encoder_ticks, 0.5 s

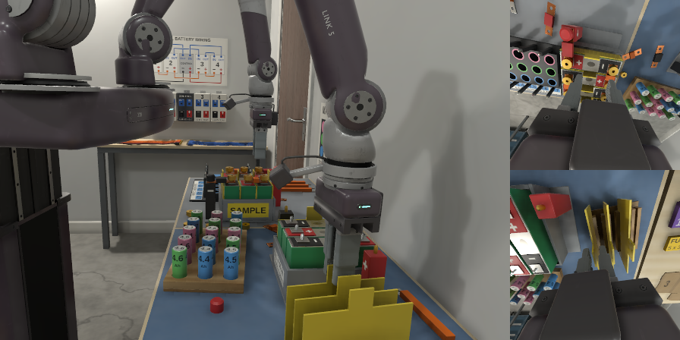R joints 1 42 34 84 0 21 -17, 457 -194 111, 0 0 -100, 28 -96 0, 18. L joints 30 20 35 112 0 13 -20, 321 338 179, 0 0 -100, 16 -99 0, 46. Torso joints 827. Base. Camera 360 -661 349, -5 98 -21, 100 6 3
2057,2522,2431,3002,2048,2286,1858,18,2386,2280,2450,3317,2044,2194,1818,46,827,0,0,2048

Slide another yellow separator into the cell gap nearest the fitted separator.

2058,2501,2428,3014,2047,2299,1857,0,2386,2280,2450,3317,2044,2194,1817,46,827,0,0,2048
